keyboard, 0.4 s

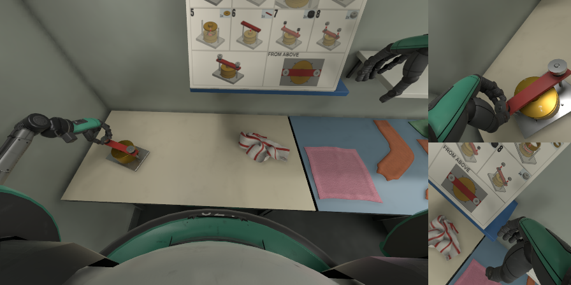R 394 237 325, -1 100 0, -14 0 99, 65, tips 15 7 124, 21 86 126, 4 86 125, -13 87 122, -28 89 109. L -471 540 377, 0 100 0, -42 0 -91, 18, tips 18 -30 124, 24 -63 125, 5 -64 124, -10 -41 57, -21 -39 52. Base. Head 2 55. Camera 1431, 0 83 55, 100 0 0

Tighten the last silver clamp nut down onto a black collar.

L> f1 s1 z2 thumb 0 39 18 index 3 -20 8 middle -1 -18 8 ring 0 0 1
